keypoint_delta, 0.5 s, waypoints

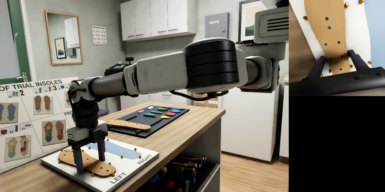R -177 300 561, 1 100 0, 61 0 79, 71. Base. Camera 327, -1 18 98, 100 5 0

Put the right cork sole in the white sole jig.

R500482504501500500499500500 B499500500
